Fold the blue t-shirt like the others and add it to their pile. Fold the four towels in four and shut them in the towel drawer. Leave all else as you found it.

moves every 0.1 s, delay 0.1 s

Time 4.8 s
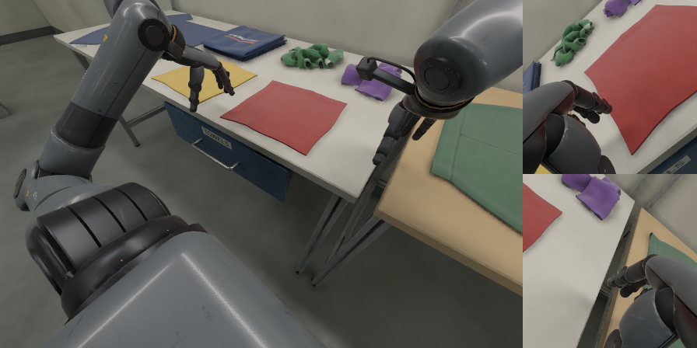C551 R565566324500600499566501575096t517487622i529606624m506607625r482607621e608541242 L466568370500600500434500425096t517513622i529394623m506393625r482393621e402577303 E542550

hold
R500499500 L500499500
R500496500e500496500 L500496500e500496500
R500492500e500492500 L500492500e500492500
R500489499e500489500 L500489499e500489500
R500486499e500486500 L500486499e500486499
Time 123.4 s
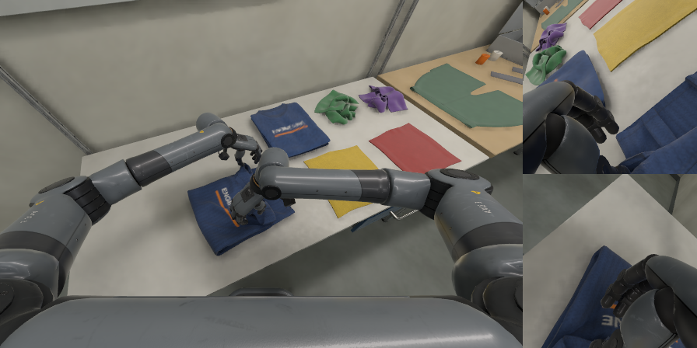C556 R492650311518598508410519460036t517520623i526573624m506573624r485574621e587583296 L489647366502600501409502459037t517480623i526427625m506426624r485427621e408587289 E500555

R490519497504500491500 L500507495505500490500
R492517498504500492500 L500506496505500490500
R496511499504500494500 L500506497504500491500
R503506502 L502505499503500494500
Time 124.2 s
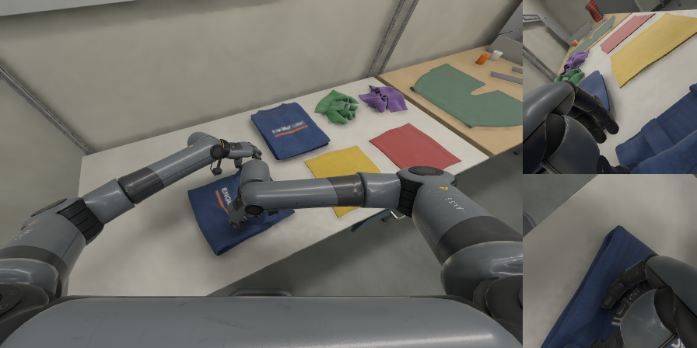C556 R493658313532594515414535462036t517520623i526573624m506573624r485574621e582584297 L491652366524597511412526460037t517480623i526427625m506426624r485427621e407593282 E500555

R521501509 L508503504501500497500
R522501509 L509502504502500497500
R522500509 L509503504502500497500
R520500509 L509503504501500497500
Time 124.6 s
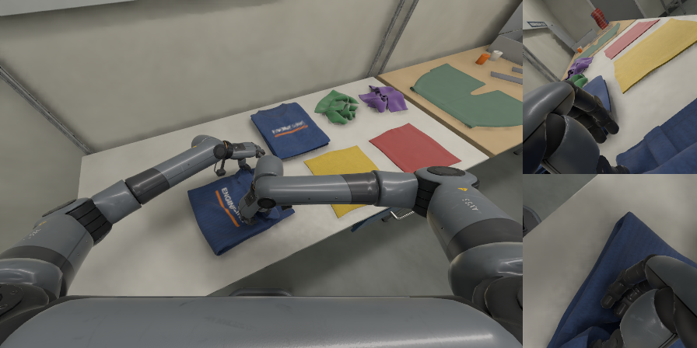C556 R502658316531594514414534462036t517520623i526573624m506573624r485574621e589582295 L495653367528595513413531461037t517480623i526427625m506426624r485427621e410595283 E500555

R519501509 L509503504501500497500
R519501508 L509504504
R519501508 L509505505
R520501509 L509505506
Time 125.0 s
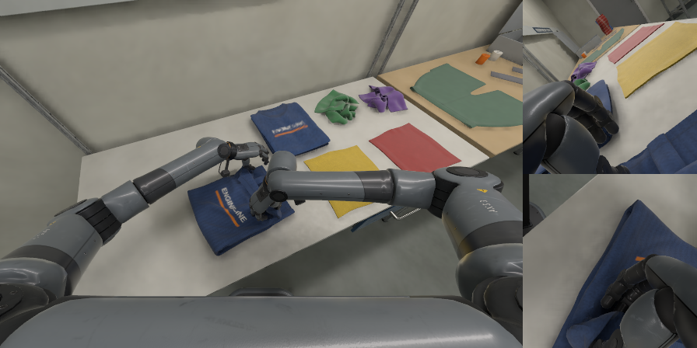C556 R511659320531594514414534462036t517520623i526573624m506573624r485574621e594579293 L499655369531594513414534461037t517480623i526427625m506426624r485427621e414596285 E500555

R520501509 L510504506
R519501508 L510504506
R519501509 L510505505
R518501508 L509504505
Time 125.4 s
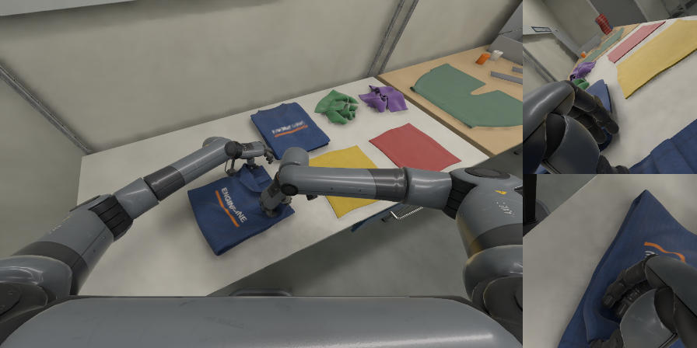C556 R519659324531594514414534462036t517520623i526573624m506573624r485574621e599577291 L504657372531594513414534461037t517480623i526427625m506426624r485427621e419597287 E500555

R516501506 L508503505
R513500505 L507502505
R510499505 L507501504500500501500
R509496504499500503500 L506497503499500504500
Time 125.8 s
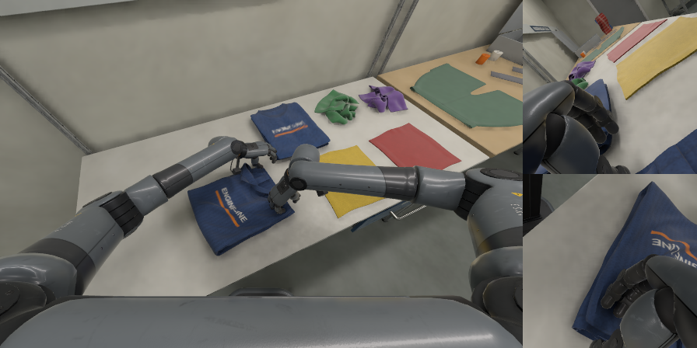C556 R526659327531594514414534462036t517520623i526573624m506573624r485574621e602575289 L507658374531594513414534461037t517480623i526427625m506426624r485427621e423597290 E500555

R508491504497500505500 L506492503498500506500
R507486503497500506500 L505487503498500506500e500488511
R507482503497500506500 L505483502498500506500
R505480502497500506500e508488497 L504481502497500506500
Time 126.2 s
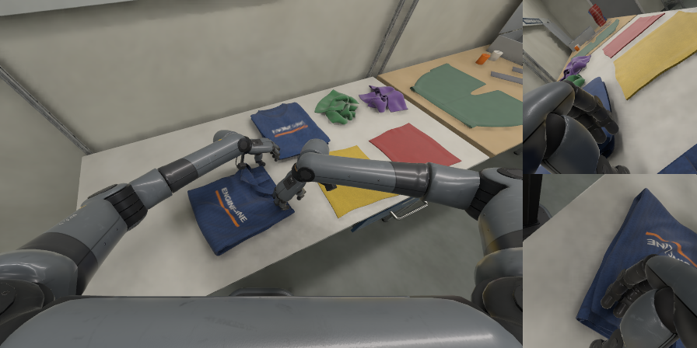C556 R529655328524596511412526461036t517520623i526573624m506573624r485574621e606572287 L509654375523597510412526461037t517480623i526427625m506426624r485427621e424592294 E500555

R503480501498500505500e507487498 L504482501497500505500
R502484500498500504500 L502485501498500504500
R501489500 L501489501499500503500
R500494500499500501500
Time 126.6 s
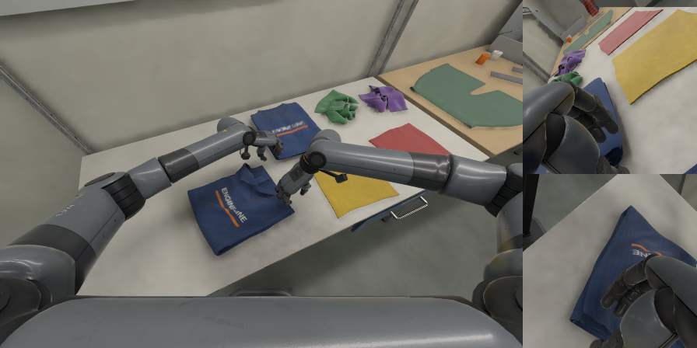C556 R530647329517598508410519460036t517520623i526573624m506573624r485574621e608568286 L511647376516598507410518460037t517480623i526427625m506426624r485427621e424588297 E500555

L500499500
R500500500
hold
L500500499
R500500500500502500500 L497498498500500501500
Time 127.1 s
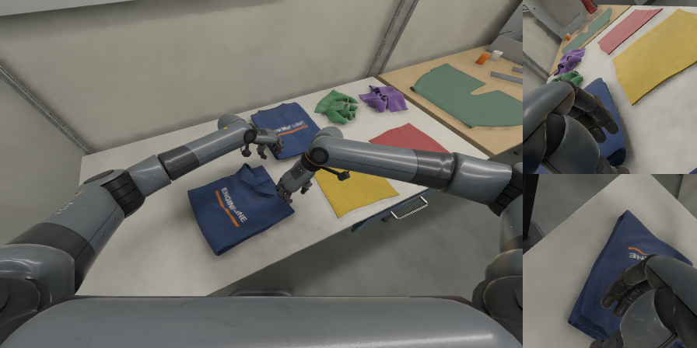C556 R530646329516598507410518460036t517520623i526573624m506573624r485574621e609568286 L511646376516599507410517460037t517480623i526427625m506426624r485427621e424588297 E500555

R500500500500504501500 L493497496
R500499500500507501500 L490496494499500502500
R500499500500509501500 L487495492498500503500
R500499500500511501500 L484494491498500504500
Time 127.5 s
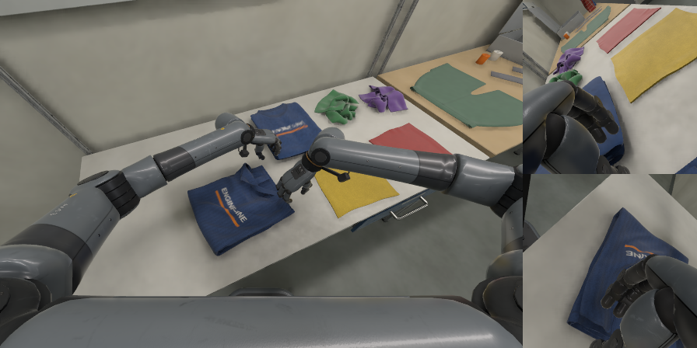C556 R530646329516599506407517467036t517520623i526573624m506573624r485574621e610568284 L507645374513599506410514460037t517480623i526427625m506426624r485427621e420587296 E500555

R500499500500512502500 L482495490498500504500
R499499500500513502500 L482495490498500504500
R499499500500513501500 L482496490498500504500
R499499500500512501500 L482496490497500505500
